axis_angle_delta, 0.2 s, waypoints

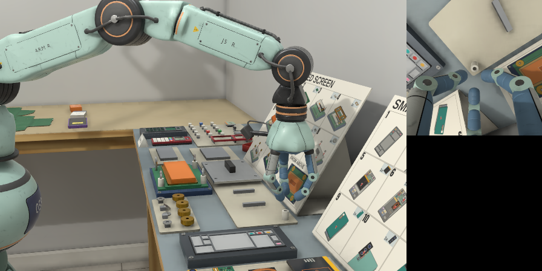R 593 -300 65, 0 0 -100, 92 40 0, 24, tips 0 -20 147, 17 10 146, -17 10 147. Base. Camera 250 -1191 410, 18 95 -24, 98 -19 -1

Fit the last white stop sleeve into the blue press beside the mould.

position: 0.0 0.0 0.0; rotation: 0.58 0.79 -0.23 0.1; gripper: 2.4; thumb: 0.0 0.0 0.0; index: 0.0 0.0 0.0; middle: 0.0 0.0 0.0
base: 0.0 0.0 0.0
